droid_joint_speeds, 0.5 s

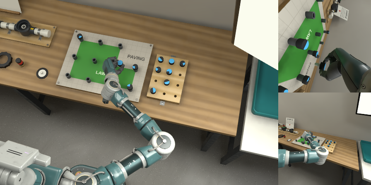R joints 63 44 -74 105 20 -50 -7, 664 -101 112, 73 -36 -58, 44 90 0, 13, tips 15 27 124, 15 64 125, 7 45 63, -10 42 57, -22 42 52. Torso joints 646. Base. Camera 85 -434 1489, 31 14 -94, 24 -97 -6

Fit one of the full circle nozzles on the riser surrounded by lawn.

[0.02, -0.61, -0.05, -0.32, -0.22, -0.25, 0.12, 1.00, 0.000, 0.000, 0.000, 0.000, 0.000, 0.000, 0.000, 0.000, 0.000, 0.000, 0.000, 0.000, -0.001, 0.001, -0.003, 0.003, 0.000, 0.000, 0.000]
